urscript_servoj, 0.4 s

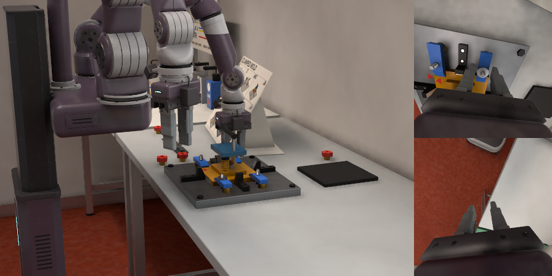R joints 81 8 15 126 0 31 -20, 109 -475 251, 0 -1 -100, 87 49 0, 34. L joints -24 42 33 86 1 20 -67, 419 27 59, 0 0 -100, 100 -2 0, 36. Torso joints 823. Base. Camera -238 -1699 592, 31 92 -26, 95 -32 -1
servoj([1.4055, 0.1401, 0.2539, 2.1929, 0.0012, 0.5479, -0.3519]) # right
rq_move(162) # right
servoj([-0.4200, 0.7262, 0.5684, 1.4976, 0.0103, 0.3488, -1.1769]) # left
rq_move(158) # left
set_torso([0.823])
set_base([0.000, 0.000, 0.0000])

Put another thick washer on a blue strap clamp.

servoj([1.4058, 0.1385, 0.2539, 2.1944, 0.0013, 0.5475, -0.3523]) # right
servoj([-0.3944, 0.6143, 0.5692, 1.5808, 0.0045, 0.3694, -1.1969]) # left
